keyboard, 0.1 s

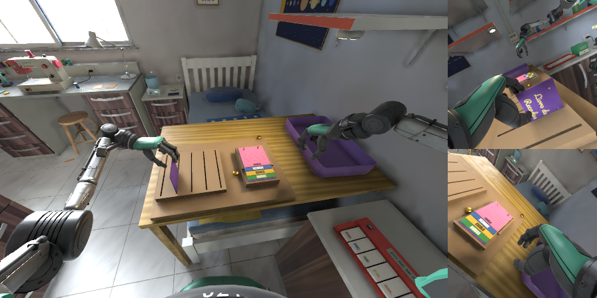R 296 366 375, 0 100 0, -33 0 94, 32, tips 15 24 124, 24 70 126, 6 71 125, -10 40 66, -21 39 59. L -211 434 387, 53 83 -18, -85 51 -14, 39, tips 15 -20 124, 24 -74 125, 6 -74 125, -10 -40 66, -22 -39 59. Base. Head -2 41. Camera 557, 0 69 73, 100 0 0

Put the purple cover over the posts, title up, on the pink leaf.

-
